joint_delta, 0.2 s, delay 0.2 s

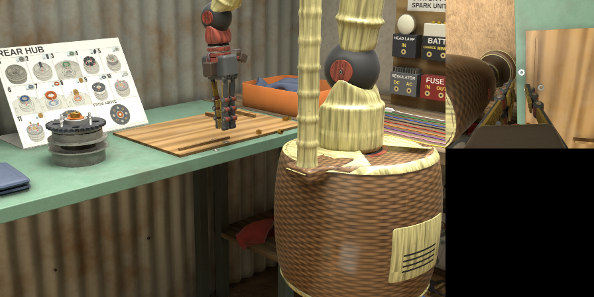R joints -20 -7 30 120 2 42 -80, 368 133 916, -9 -1 -100, 99 14 -9, 24. Torso joints 155. Base. Camera -975 1071 1306, 79 -55 -27, -57 -82 -1

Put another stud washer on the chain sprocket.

R499518522501494459488500 B500500500
